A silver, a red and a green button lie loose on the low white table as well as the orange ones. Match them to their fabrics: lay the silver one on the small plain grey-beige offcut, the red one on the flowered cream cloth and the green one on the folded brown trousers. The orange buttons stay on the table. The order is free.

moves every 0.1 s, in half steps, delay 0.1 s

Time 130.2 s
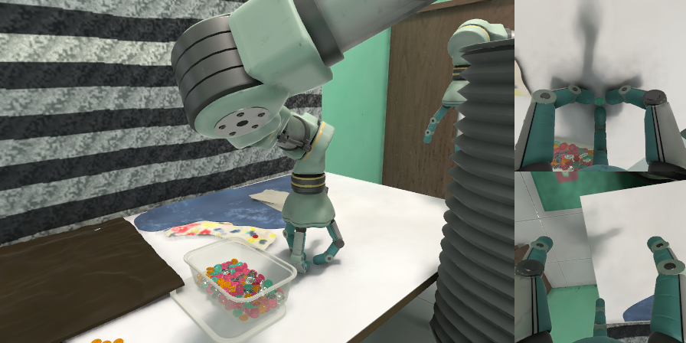C515 R625541460500600500400500496142t500418647i571541647m429541647e693484441 L523584393500600500600500506018t500516632i515491632m485491632e496499333

Lt500497501i496502501
Lt500496500i496503500m504503500
Lt500496500i496503500m504503500
Lt500500499i499501499m502501499
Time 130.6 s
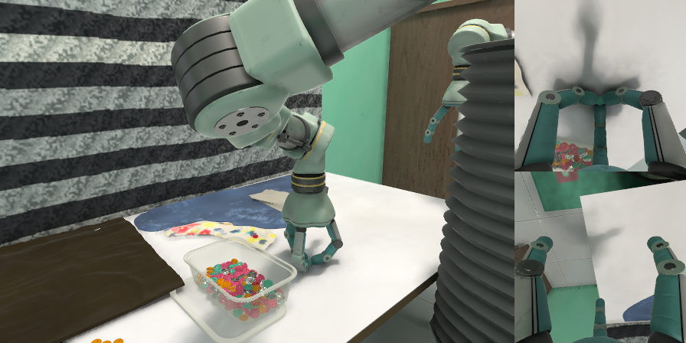C515 R625541460500600500400500496142t500418647i571541647m429541647e693484441 L523584393500600500600500506009t500512633i511493633m489493633e496499333

Lt500498497i496502496m504502496
Li495503496m505502496
Li496502498m504502498
Lt500498499
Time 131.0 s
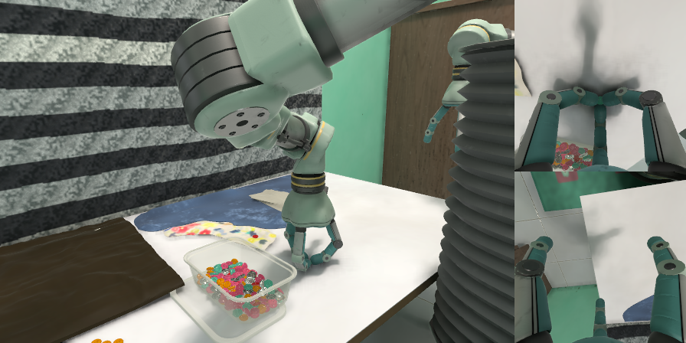C515 R625541460500600500400500496142t500418647i571541647m429541647e693484441 L522584393500600500600500506008t500512632i511494632m490494632e496499333

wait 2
L501494497
L501486497
L502474499
L502462499
